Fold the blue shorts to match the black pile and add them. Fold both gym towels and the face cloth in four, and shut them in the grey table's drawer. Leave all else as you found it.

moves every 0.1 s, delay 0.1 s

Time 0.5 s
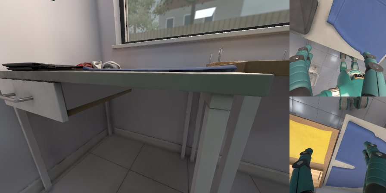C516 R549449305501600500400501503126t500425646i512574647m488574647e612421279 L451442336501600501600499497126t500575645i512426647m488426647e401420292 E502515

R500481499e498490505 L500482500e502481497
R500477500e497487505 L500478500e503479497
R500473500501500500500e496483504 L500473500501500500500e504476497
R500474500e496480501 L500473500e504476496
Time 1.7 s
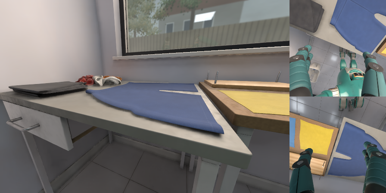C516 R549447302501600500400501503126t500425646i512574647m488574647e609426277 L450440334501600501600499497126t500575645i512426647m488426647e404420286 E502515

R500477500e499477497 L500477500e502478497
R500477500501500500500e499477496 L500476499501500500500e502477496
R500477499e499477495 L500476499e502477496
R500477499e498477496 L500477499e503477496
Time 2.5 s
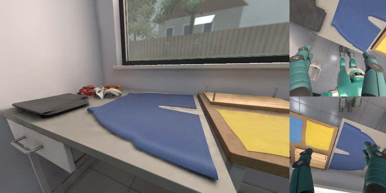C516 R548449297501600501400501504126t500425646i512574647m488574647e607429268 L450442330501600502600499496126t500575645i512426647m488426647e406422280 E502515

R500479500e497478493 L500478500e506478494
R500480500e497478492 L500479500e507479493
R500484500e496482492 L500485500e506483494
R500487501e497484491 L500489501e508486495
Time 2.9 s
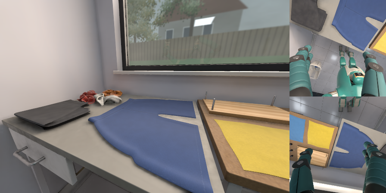C515 R549452296501600501400500503126t500425646i512574647m488574647e607431265 L450445328501600502600499497126t500575645i512426647m488426647e409424275 E502515

R500489502500500500500e496483488 L500490503500500500500e510485492
R500497503499500500500e497490493 L500498503499500500500e509491495
R501504504 L500505504498500500500
R501504503499500500500 L500506504
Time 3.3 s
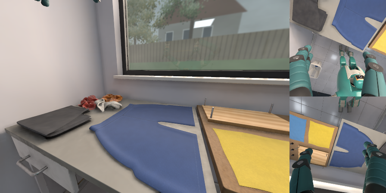C516 R550460296500600500400500503126t500425646i512574647m488574647e606435260 L451454329501600501600499497126t500575645i512426647m488426647e414429272 E502515

R500497501
hold
hold
E500502
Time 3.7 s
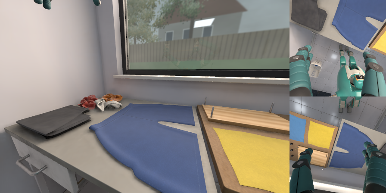C516 R550460297500600500400500503126t500425646i512574647m488574647e606436261 L451454329501600500600499497126t500575645i512426647m488426647e414430273 E502515

E498518
E496544
E494567
E494572
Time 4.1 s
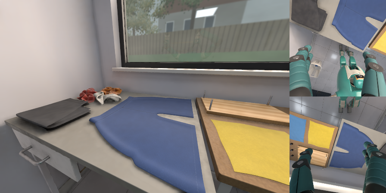C519 R549459297500600500400500502126t500425646i512574647m488574647e606434262 L450452329501600500600499497126t500575645i512426647m488426647e414428272 E501521

E495554
hold
hold
hold
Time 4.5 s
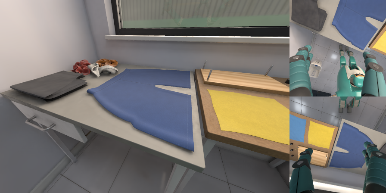C533 R547449300500600500400500499126t500425646i512574647m488574647e605425266 L447443328501600500600499501126t500575645i512426647m488426647e413419270 E500534

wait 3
E501500
E514500
E541500
E575500
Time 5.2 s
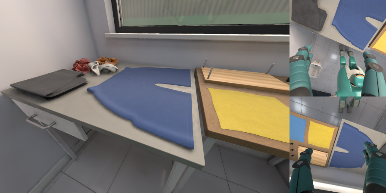C534 R547449300500600500400500499126t500425646i512574647m488574647e605424266 L447442328501600500600499501126t500575645i512426647m488426647e413418270 E501534

E603500
E617500
E612500
E589500
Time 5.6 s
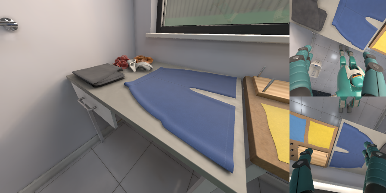C535 R570448281500600500405500532126t500425646i512574647m488574647e613423231 L485441341501600500595499468126t500575645i512426647m488426647e434417298 E522534

E554500
hold
hold
hold
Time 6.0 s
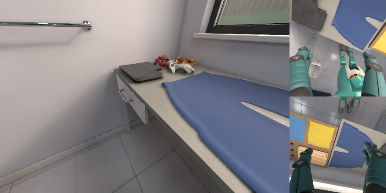C535 R581455254500600500423500564126t500425646i512574647m488574647e604431191 L523449340501600500577499436126t500575645i512426647m488426647e460425318 E539534

hold
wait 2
E498500
E484500
E460500
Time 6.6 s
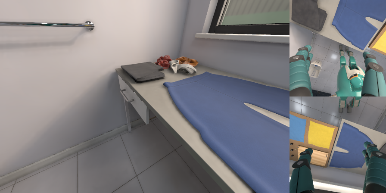C535 R582455253500600500424500565126t500425646i512574647m488574647e603431190 L525449340501600500576499435126t500575645i512426647m488426647e461425319 E540534

E428500
E397500
E371500
E353500
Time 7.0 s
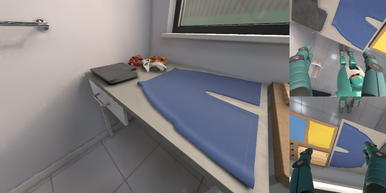C534 R571452271500600500410500544126t500425646i512574647m488574647e608427216 L494445341501600500590499456126t500575645i512426647m488426647e438421305 E522534

E342500
E340500
E348500
E365500
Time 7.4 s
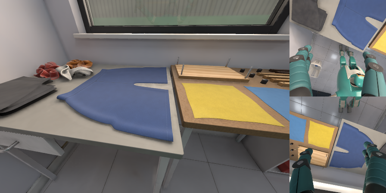C534 R531453308500600500402500479126t500425646i512574647m488574647e594429286 L427447316501600501598499520126t500575645i512426647m488426647e405423253 E483534

E390500
E421500
E454500
hold
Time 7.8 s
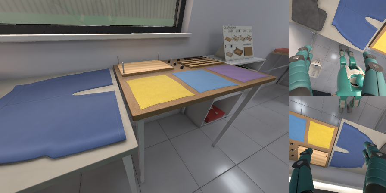C534 R487452311500600500426500433126t500425646i512574647m488574647e552428324 L393446266500600501574499567126t500575645i512426647m488426647e406422200 E457534

hold
hold
hold
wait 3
B501503499
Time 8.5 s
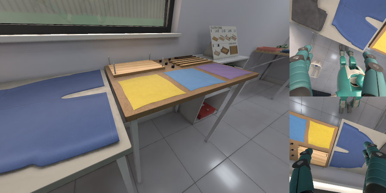C534 R481452310500600500431500428126t500425646i512574647m488574647e545428328 L391446258500600501569499572126t500575645i512426647m488426647e408422193 E454534

B502508498
B502514496
B503519495
B504524494
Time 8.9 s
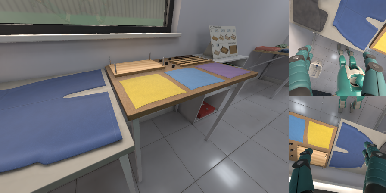C535 R479452311500600500431500428126t500425646i512574647m488574647e544428329 L389445260500600501569500572126t500575645i512426647m488426647e407421195 E454534

B505528493
B506531491
B507534490
B507536490
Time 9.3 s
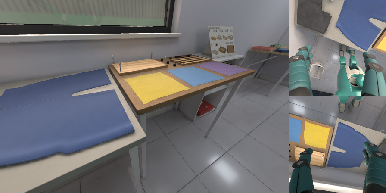C534 R478456313500600500430500429126t500425646i512574647m488574647e544432331 L388450262500600501570499571126t500575645i512426647m488426647e405426198 E454534

B507536491
B507536490
B507536490
B506535490
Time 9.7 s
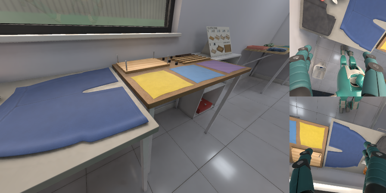C535 R480452312500600500431500428126t500425646i512574647m488574647e545428330 L390446260500600501569499572126t500575645i512426647m488426647e408421196 E454534

B506532492
B505528493
B505524493
B504520494
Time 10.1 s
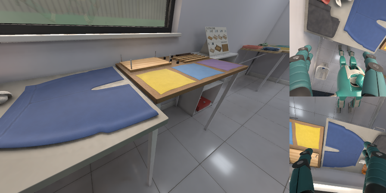C534 R480452313501600500429501429126t500425646i512574647m488574647e546427331 L389445264500600501571499570126t500575645i512426647m488426647e406421199 E454534

B503516496
B502510497
B501504499
hold
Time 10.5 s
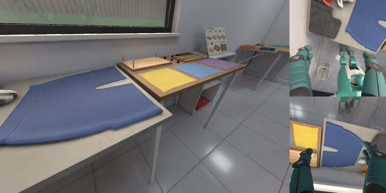C534 R479451312501600500430501428126t500425646i512574647m488574647e544427330 L389445261500600501570499572126t500575645i512426647m488426647e406421197 E454534

hold
hold
hold
hold
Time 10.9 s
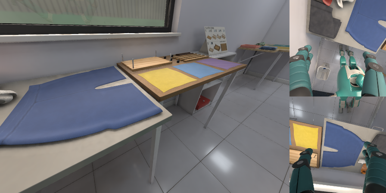C534 R479451312500600500430500428126t500425646i512574647m488574647e543427330 L389445261500600501570499572126t500575645i512426647m488426647e406421196 E454534

R499506502499500499500 L499507502499500499500
R498515503e495514508 L497516504e490514503
R496523503499500499500e492523513 L496525504499500499500e483523502
R497529502499500499500e494525514 L496531502499500499500e481526498
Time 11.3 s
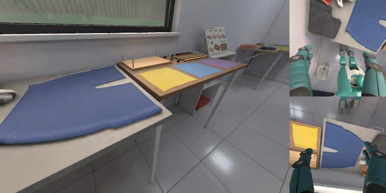C534 R479455313502600499430500428126t500425646i512574647m488574647e543428331 L388449263501600500570499572126t500575645i512426647m488426647e404422197 E454534

R499517500500500500500e499516509 L500517499e488515494
R502514498e499514507 L502513498500500500500e492514498
R502517498e498518507 L502516499e492518498
R501519500e498521507 L501519500500500500500e491521498
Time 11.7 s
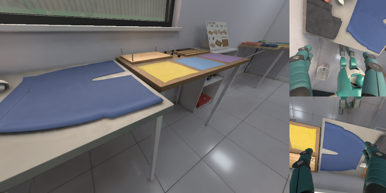C535 R476456315502600498431500428126t500425646i512574647m488574647e539429337 L386451264502600499570499572126t500575645i512426647m488426647e397423197 E454534

R500515500e498518505 L500515499e494518498
R501515499501500501500e499518504 L501514498e495518498
R502517498e499520504 L502516498e495519499
R501515499e499517503 L502514499501500501500e497517498
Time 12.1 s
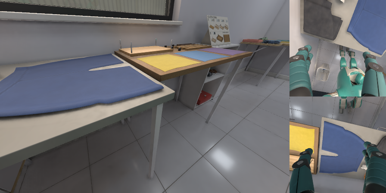C535 R482452315502600499431501428126t500425646i512574647m488574647e543425340 L391446263502600499570499572126t500575645i512426647m488426647e398419197 E454534

R501517499e500518502 L501516499e497518498
R501517498500500500500e499519502 L501516499e497519499
R501513498501500501500e499518502 L501512499501500501500e498517500
R501507499e499513501 L502506499e500512500
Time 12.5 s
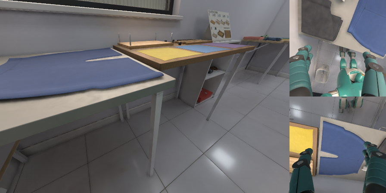C535 R478448315501600500431501428126t500425646i512574647m488574647e539422342 L388442264501600500569499572126t500575645i512426647m488426647e393416197 E454534

R502501499
R501499500 L501499499
hold
hold
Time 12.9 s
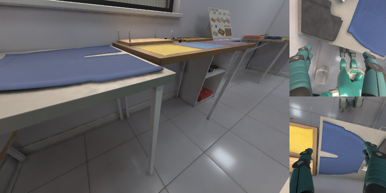C535 R478442317500600500430501428126t500425646i512574647m488574647e538419343 L387436266500600501570499571126t500575645i512426647m488426647e391413199 E454534

hold
E529500
hold
hold
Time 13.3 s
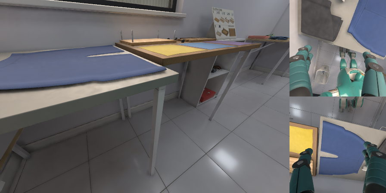C535 R480443317501600500429501430126t500425646i512574647m488574647e540419343 L388436268500600501572499570126t500575645i512426647m488426647e391413201 E457534

hold
hold
hold
E507498
E529492
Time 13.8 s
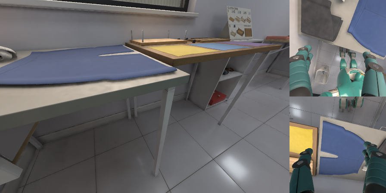C534 R489444313501600500424501435126t500425646i512574647m488574647e551420334 L394437271500600501576499564126t500575645i512426647m488426647e392414204 E460534

E560483
E589476
E603472
E594474
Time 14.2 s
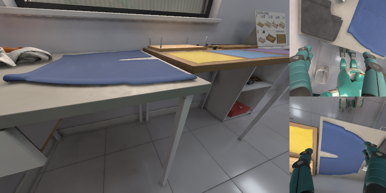C532 R499444319501600500415501448126t500425646i512574647m488574647e564421330 L398438292500600501585499552126t500575645i512426647m488426647e386415226 E471531

E566482
hold
hold
hold
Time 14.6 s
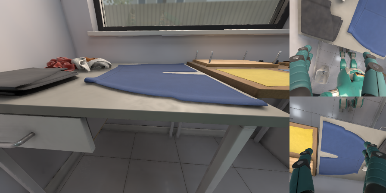C526 R534447311501600500402501482126t500425646i512574647m488574647e598424298 L430440321501600501598499518126t500575645i512426647m488426647e395417265 E490526

hold
hold
hold
R501504499500502500500t500501500i500499500m500499500 L501504501500498500500t500498500i500502500m500502500
R502508499500505500500t500510500i500490500m500490500e507499494 L503508502500496500500t500490500i500510500m500510500
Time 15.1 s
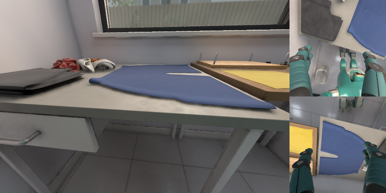C526 R536447310501600500401501485126t500425646i512574647m488574647e600424295 L433441324501600501599499515126t500575645i512426647m488426647e396418268 E491526

R504512499500508500500t500512500i500488500m500488500e510498491 L505513503500494500500t500488500i500512500m500512500
R506514497500510500500t500511500i500489500m500489500e512500491 L506516504500492500500t500489500i500511500m500511500
R507518497500513500500t500508499i500490499m500490499 L507520505500490500500t500492500i500511500m500511500
R508521497500516500500t500507500i500489500m500489500 L508523505500489500500t500493500i500511500m500511500
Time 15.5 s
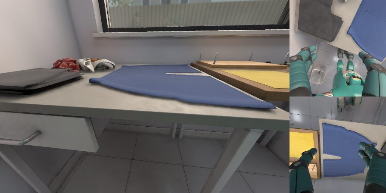C526 R538452309501600500400501498107t500437646i512561647m488561647e604423292 L435446325500600501597499525107t500563646i512439647m488439647e396419269 E491526

R508522497500516501500t500506500i500489500m500489500 L509524505500488500500t500494500i500511500m500511500
R508521497500516501500t500506500i500488500m500488500 L509523506500488500500t500494500i500511500m500511500
R508521497500516500500t500507500i500489500m500489500 L508523506500488500500t500494500i500511500m500511500
R508520497500516500500t500507500i500489500m500489500 L508523505500489500500t500493500i500511500m500511500
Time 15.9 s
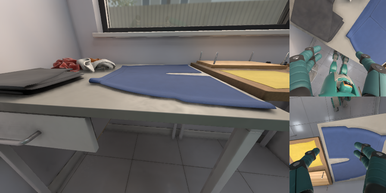C526 R542462307500600500403500522086t500445646i512548647m488548647e610427289 L439457327500600500591500542087t500555646i512451647m488451647e395422270 E491526

R507520497500516500500t500508500i500495500m500495500 L508522505500489500500t500492500i500504500m500504500
R507520496499516500500t500509500i500495500m500495500 L508521505500489500500t500491500i500505500m500505500
R507520497500516500500t500509500i500497500m500497500 L508521505500489500500t500491500i500504500m500504500e502503503
R508519497500516500500t500499500i500499500m500499500 L508522504500489500500t500496500i500500499m500500499
